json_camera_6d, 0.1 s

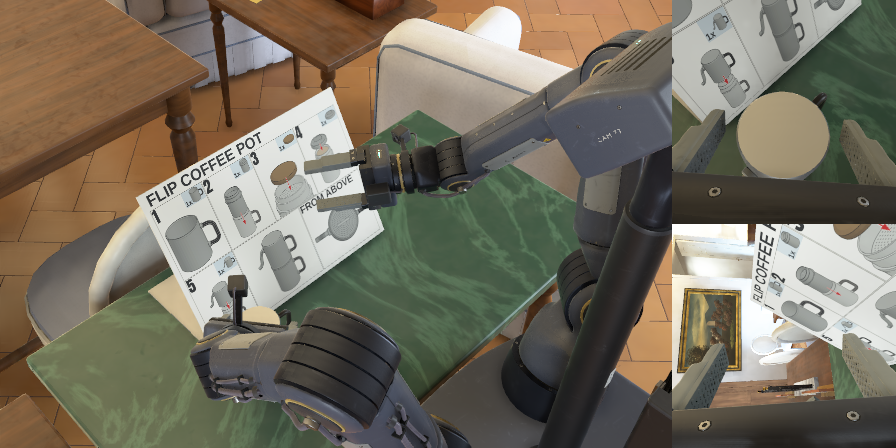R -29 -60 1282, -98 15 11, 18 55 81, 93. L -117 154 1211, 10 -9 99, 99 10 -9, 93. Camera 1121, 1 -70 -71
{"right": {"position": [-0.029, -0.060, 1.282], "rotation": [-0.066, -0.818, 0.571, 0.176, 0.554, 0.814], "gripper": 0.093}, "left": {"position": [-0.117, 0.154, 1.211], "rotation": [0.091, -0.991, -0.100, 0.991, 0.100, -0.090], "gripper": 0.093}}

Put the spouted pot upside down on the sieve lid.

{"right": {"position": [-0.029, -0.060, 1.282], "rotation": [-0.066, -0.818, 0.571, 0.175, 0.554, 0.814], "gripper": 0.093}, "left": {"position": [-0.119, 0.156, 1.196], "rotation": [0.092, -0.991, -0.100, 0.991, 0.101, -0.088], "gripper": 0.093}}
